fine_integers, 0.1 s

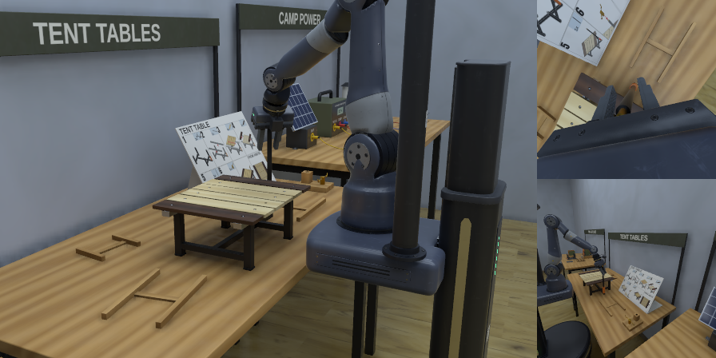R 427 -170 237, 30 -29 -91, -69 -72 0, 38. Base. Camera -315 1261 563, 44 -86 -26, -89 -46 0
42709,-17040,23732,27142,-10853,5935,3799,0,0,0

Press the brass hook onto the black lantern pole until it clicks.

42718,-17041,23727,27144,-10853,5934,3799,-5,-3,-4
